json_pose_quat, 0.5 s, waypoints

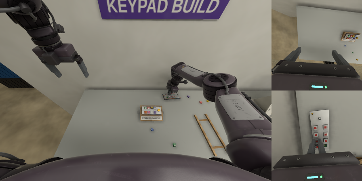R 623 -304 38, 0 0 -100, -100 -10 0, 10. L 429 277 432, 0 0 -100, 0 -100 0, 110. Base. Head 0 51. Camera 129 1 695, 62 0 -78, 0 -100 0
{"right": {"position": [0.623, -0.304, 0.038], "rotation": [0.001, -0.741, 0.672, -0.002], "gripper": 0.010}, "left": {"position": [0.429, 0.277, 0.432], "rotation": [0.001, 1.000, 0.000, 0.000], "gripper": 0.110}, "base": [0.000, 0.000, 0.000], "head": [0.001, 0.896]}

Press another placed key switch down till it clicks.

{"right": {"position": [0.622, -0.303, 0.031], "rotation": [0.000, -0.741, 0.671, -0.001]}, "left": {"position": [0.432, 0.277, 0.431], "rotation": [0.000, 1.000, 0.000, -0.001]}}
